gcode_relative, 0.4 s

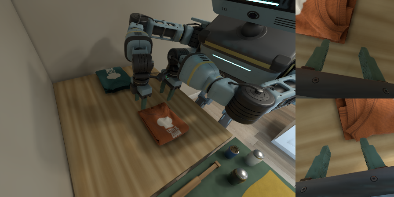R 518 -193 74, -1 1 -100, 20 98 1, 55. L 377 -159 76, 12 -3 -99, -19 -98 1, 55. Base. Camera 824 160 536, -52 -52 -68, -75 65 8

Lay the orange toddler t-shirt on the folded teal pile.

T1 G91 G1 X3.3 Y15.9 Z13.7 A3.1 B-0.9 C0.0 S61.7
T2 G91 G1 X3.1 Y15.8 Z13.0 A3.1 B-0.5 C0.0 S62.1
